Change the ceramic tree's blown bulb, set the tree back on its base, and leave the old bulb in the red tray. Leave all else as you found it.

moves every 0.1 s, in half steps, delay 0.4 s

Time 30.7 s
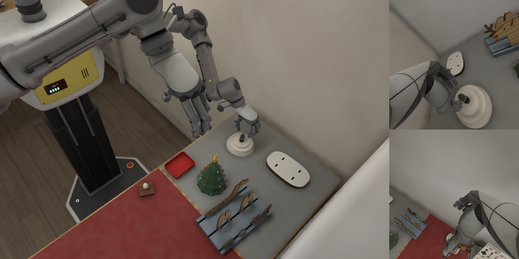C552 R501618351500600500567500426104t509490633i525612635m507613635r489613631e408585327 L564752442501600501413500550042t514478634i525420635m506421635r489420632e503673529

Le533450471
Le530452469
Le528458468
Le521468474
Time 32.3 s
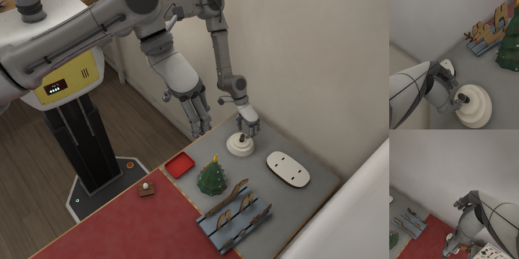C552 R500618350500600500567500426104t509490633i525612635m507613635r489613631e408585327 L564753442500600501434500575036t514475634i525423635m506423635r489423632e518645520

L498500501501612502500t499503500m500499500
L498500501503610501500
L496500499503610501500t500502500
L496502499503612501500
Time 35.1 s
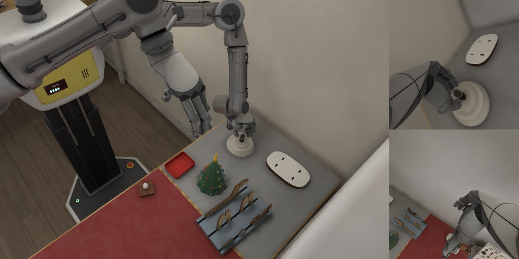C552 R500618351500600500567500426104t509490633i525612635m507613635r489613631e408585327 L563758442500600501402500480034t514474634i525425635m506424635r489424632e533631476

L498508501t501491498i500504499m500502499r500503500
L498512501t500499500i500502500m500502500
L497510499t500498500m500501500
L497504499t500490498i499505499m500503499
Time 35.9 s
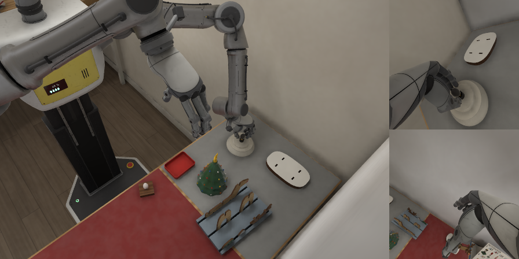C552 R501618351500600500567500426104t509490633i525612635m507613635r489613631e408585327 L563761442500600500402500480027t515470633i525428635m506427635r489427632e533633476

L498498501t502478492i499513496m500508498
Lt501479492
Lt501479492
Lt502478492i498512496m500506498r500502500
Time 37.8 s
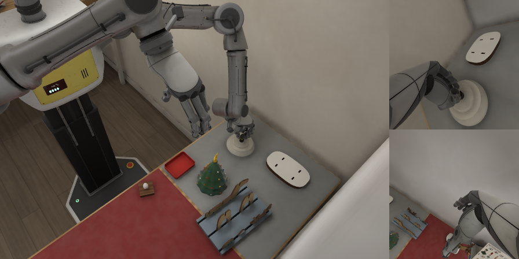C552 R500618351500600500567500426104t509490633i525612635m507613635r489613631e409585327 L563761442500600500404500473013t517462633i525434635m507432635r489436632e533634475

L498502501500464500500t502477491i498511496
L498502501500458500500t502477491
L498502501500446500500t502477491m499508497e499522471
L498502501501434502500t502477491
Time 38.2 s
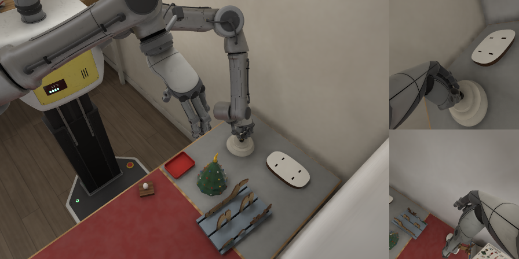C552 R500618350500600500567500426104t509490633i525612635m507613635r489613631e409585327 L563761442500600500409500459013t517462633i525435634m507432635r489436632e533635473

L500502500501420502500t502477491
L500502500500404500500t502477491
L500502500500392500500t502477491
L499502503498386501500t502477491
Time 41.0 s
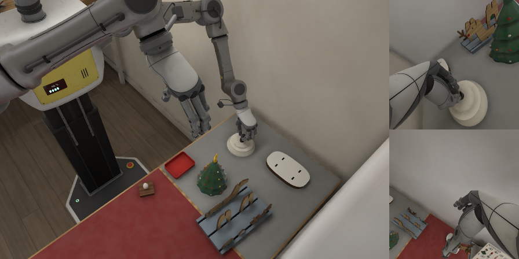C552 R500618351500600500567500426104t509490633i525612635m507613635r489613631e408586327 L563761442499600500433500574013t517462633i524435635m506432635r489436632e518651519

L494502502503396501500t502478491
L494502502504414501500t502478491i498512496e513542441
L494500502504442501500t501489496i499506498m500505498
L494498502503472501500t500501500i499500500m500501500
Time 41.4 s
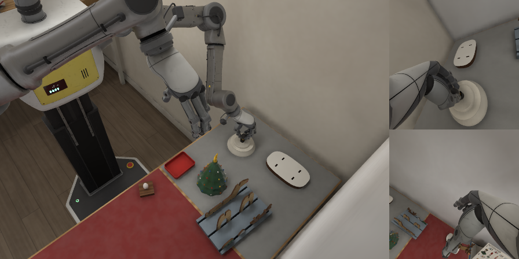C552 R500618350500600500567500426104t509490633i525612635m507613635r489613631e409585327 L564760442500600498400500503013t517462633i525434635m506432635r489436632e520654513

Li500499500m500499500r500499500
hold
L494498502502500499500t500500499i500499500m500499500r500498500
Lt500501500m500499500r500498500
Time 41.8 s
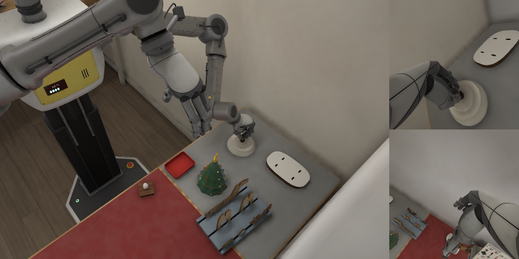C552 R501618350500600500567500426104t509490633i525612635m507613635r489613631e409585327 L564760442500600499412500452013t517462633i526434635m507431635r489436632e522662504

Lt500503500i499498500m500497500r500496500
L496498501500508500500i499498499r500497500
L496496501500530500500m500499500
L496496501500558500500m500501500
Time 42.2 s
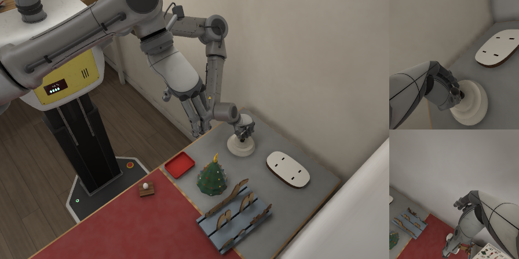C552 R500618351500600500567500426104t509490633i525612635m507613635r489613631e408585327 L564760442500600500413500451017t516464633i526431635m507429635r489434632e522662503

L497498503500584500500
L497498503500602500500t500502501i500500501r500497500e489454550
L497496503498608501500t499503501i500499501r500496500
L498496501498610501500t499503501
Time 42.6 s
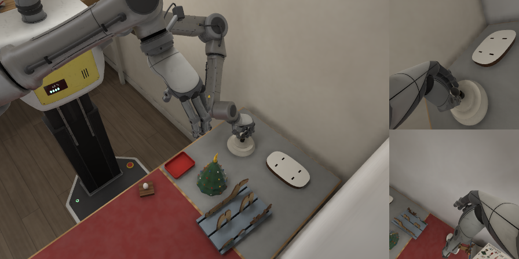C552 R501618350500600500567500426104t509490633i525612635m507613635r489613631e408585327 L564760442500600500407500464022t516467633i525429634m507427635r489431632e522661505

L498496501498610501500
L498496501498612501500
L497496503498610501500t500501500
L497498505499610503500
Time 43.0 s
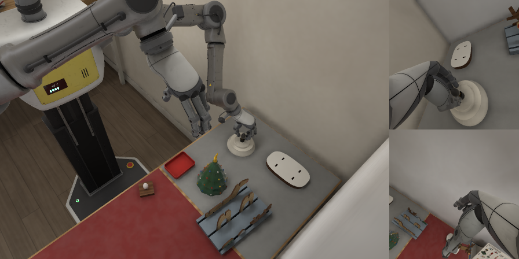C552 R500618351500600500567500426104t509490633i525612635m507613635r489613631e408585327 L564760442500600501405500532024t515469634i525429635m507428635r489428632e520653514

L499498504499610503500e506544473
L501496502499610503500
L498498501499610503500
L497496499501610502500
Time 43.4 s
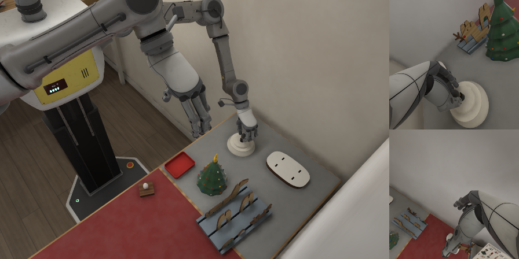C552 R500618351500600500567500426104t509490633i525612635m507613635r489613631e408585327 L564760442501600501448500585026t515470634i525428635m507428635r489427632e518651519

L497498499501608502500
L499496498503608501500
L497496499503610501500
L497494497504610501500
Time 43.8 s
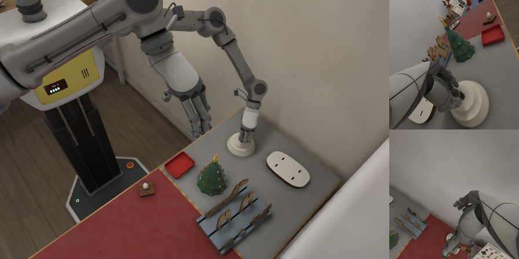C552 R501618351500600500567500426104t509490633i525612635m507613635r489613631e408585327 L564760443501600500523500597026t515471634i525428635m507428635r489427632e520659511

L497494497504610501500
L496494495504610501500
L495494497504610499500
L495494497504610499500
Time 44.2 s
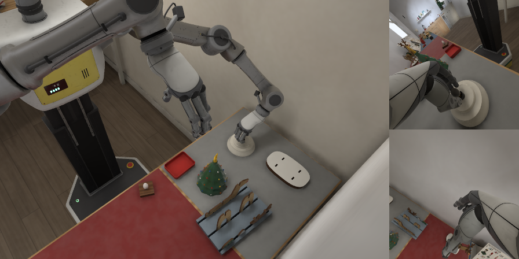C552 R501618351500600500567500426104t509490633i525612635m507613635r489613631e408585327 L564761443501600499589500545026t515471634i525428635m507428635r489427632e525666490

L496494499502610499500
L495496497502610499500
L496496499504610499500
L497494499504610499500e512448477
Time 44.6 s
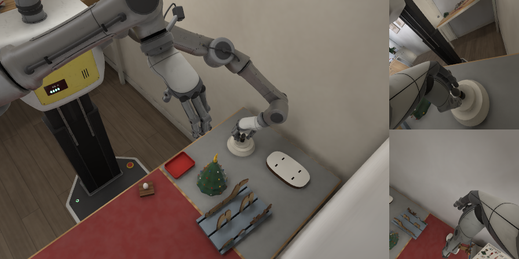C552 R501618350500600500567500426104t509490633i525612635m507613635r489613631e408585327 L564761442500600499598499480026t515471634i525428635m507428635r489427632e527666471

L497494499502610499500
L496494499502610499500
L494496500502610499500
L496496499502610499500
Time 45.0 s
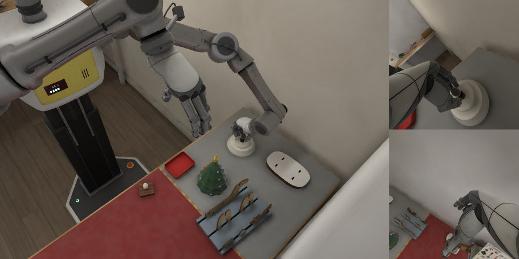C552 R500618351500600500567500426104t509490633i525612635m507613635r489613631e408585327 L564761442500600499547499412026t515471634i525428635m507428635r489427632e530657466

L496496499502610499500
L496496499500610500500
L496496499500610500500
L494498502499604498500t500498500i500502500m500502500r500503500e500468534
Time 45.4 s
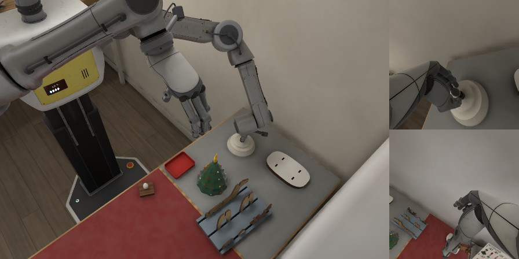C552 R500618351500600500567500426104t509490633i525612635m507613635r489613631e408585327 L564760442500600500471500404026t515471634i525428635m507428635r489427632e532645467

L494498502499588498500t500496500m500501500
L494498502500564500500t500501500i500499500r500501500
L496496499500536500500t500499500i500501500m500501500r500500499
Lt500492498i499505499m500503499
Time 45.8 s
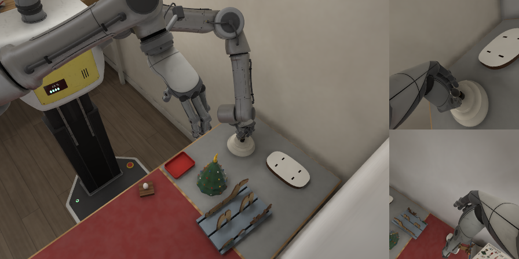C552 R500618351500600500567500426104t509490633i525612635m507613635r489613631e408585327 L564760442500600500417500444026t515471634i525428635m507428635r489427632e533637473

Lt500499500i500501500m500501500
Lt500496499i500502499m500501499r500504500
Lt501488497i499506498m500504499r500506500
Lt502478492i499512496m500507498
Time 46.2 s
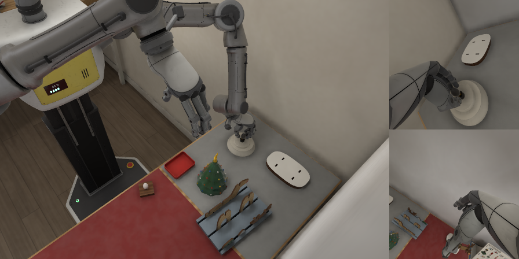C552 R500618351500600500567500426104t509490633i525612635m507613635r489613631e408585327 L564760442500600501401500490023t515469634i525430635m507430635r489430631e532632478

L498496501t502477491i499513496m500507498
Lt502477491i498513496m499508497
Lt502478491i498513496m499509497r500501500
Lt502478491
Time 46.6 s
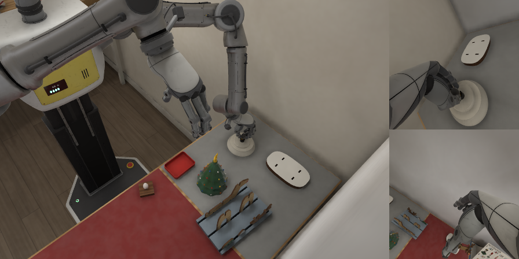C552 R501618351500600500567500426104t509490633i525612635m507613635r489613631e408585327 L564760442500600500401500489015t516463633i524433634m507431635r489434631e532632478

Lt502477491m500508497
Lt502477491
L498496501500492500500t502477491
L498498501500470500500t501477491
L498500501500442500500t501477491
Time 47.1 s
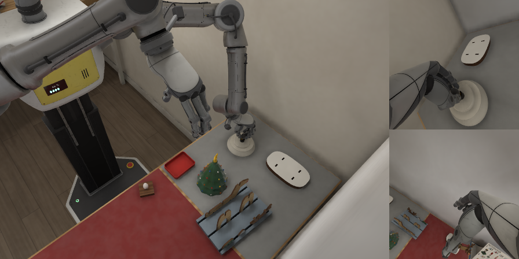C552 R500618351500600500567500426104t509490633i525612635m507613635r489613631e408585327 L564760442500600500401500489013t516463633i525434635m506433635r489436631e532632478

L499500498500416500500t501477491e502530453
L499500498500398500500t501477491
L500500500500392500500t501477491
L500500500500390500500t501477491
L500500500501390502500t501477491
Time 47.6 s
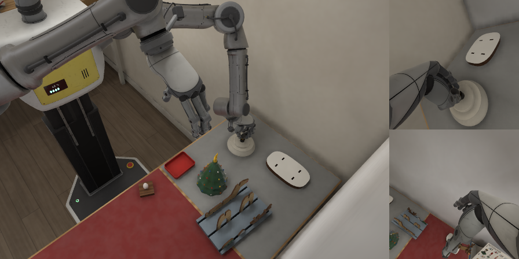C552 R500618351500600500567500426104t509490633i525612635m507613635r489613631e408585327 L564760442500600500403500476013t516463633i525434635m506433635r489436631e533634476

L500500500501390502500t501477491
L500500500500390500500t501477491
L499500503500390500500t501476491i498514496m500509497r500502501
L499500503498392501500t501476491
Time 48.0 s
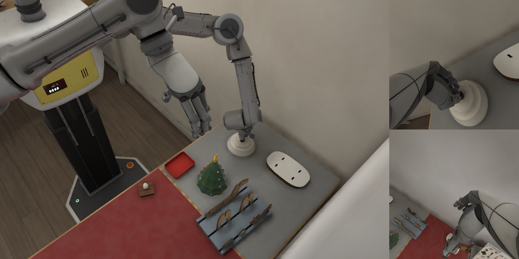C552 R500618350500600500567500426104t509490633i525612635m507613635r489613631e409585327 L565760442501600500451500413013t516463633i525434635m506433635r489436631e532642468

L499500503497390499500t501476491i498514495
L499500503499390498500t501477490m500510496
L499500503498390501500t501477491i498515494
L497500503498390501500t501477491
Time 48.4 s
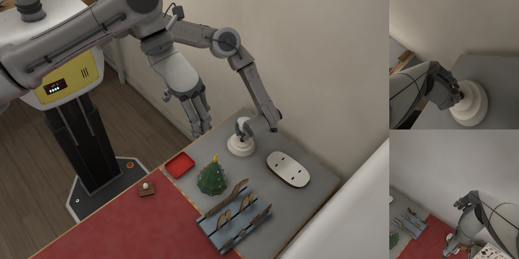C552 R500618351500600500567500426104t509490633i525612635m507613635r489613631e409585327 L565760442500600501517501401013t517462633i525434635m506433635r489436631e530653464

L497500503497392499500t501477491
L495500504499390498500t501477491
L495500504499390498500t501477491e496504585
L495500504497390499500t501477491
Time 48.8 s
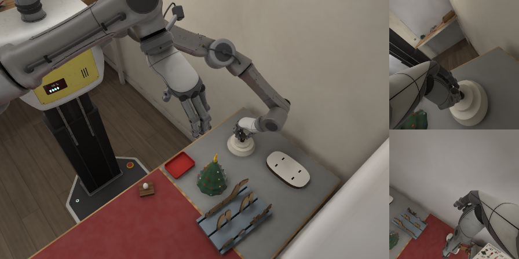C552 R500618351500600500567500426104t509490633i525612635m507613635r489613631e408585327 L565760442500600501586501450013t517462633i525434635m506432635r489438632e527664465

L495500504497390499500t501477491
L497500503497390499500t501477491
L496500501497390499500t501477491
L496500501497388499500t500477491
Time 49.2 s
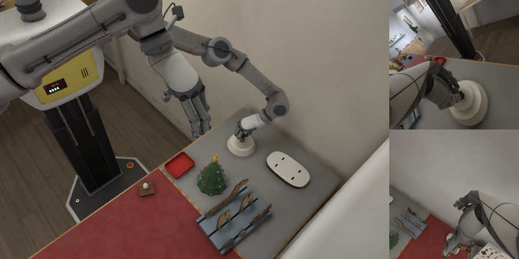C552 R500618351500600500567500426104t509490633i525612635m507613635r489613631e408585327 L565760443500600501599500515013t517462633i526434635m506432635r489438632e526668477

L496500501497388499500t500477491
L496500499497388499500t501477491i497514495
L496500499497390499500t501477491
L496500499497390499500t501477491
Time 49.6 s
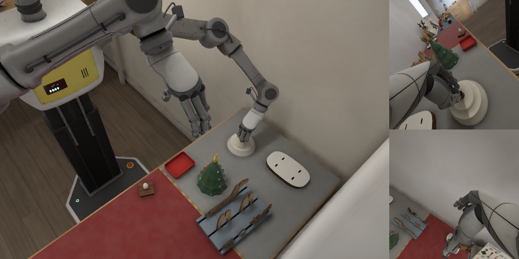C552 R500618351500600500567500426104t509490633i525612635m507613635r489613631e408585327 L565760443500600501553499585013t517462633i526434635m506432635r489438632e522662502

L497500497499390498500t501477491
L497498497499390498500t500477491e515474483
L497498497499390498500t501476491
L494500500502390499500t500476491e513520469
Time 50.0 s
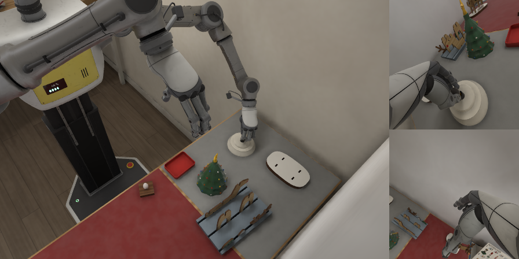C552 R500618351500600500567500426104t509490633i525612635m507613635r489613631e408585327 L564760443499600501478499597013t516462633i525434635m506433635r489438632e517655518

L494500500502390499500t500476491e517532455
L494500500502390499500t500476491
L494500500504396499500t500476490
L494500500504412501500t500477490e515542441
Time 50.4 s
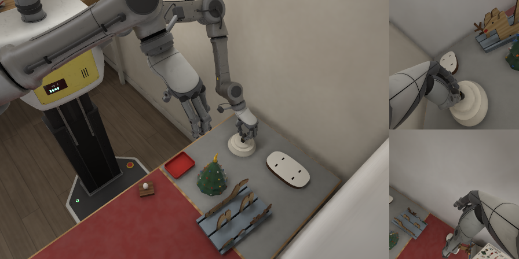C552 R501618350500600500567500426104t509490633i525612635m507613635r489613631e409585327 L565760442499600499415500553013t516463633i525435635m506433635r489438632e519649517

L494498500503434501500t500484495i499510497m500506498
L494498500502464499500t500496499i500502499m500502499
L492496502t500501500i500499500m500499500
L494496502r500499500
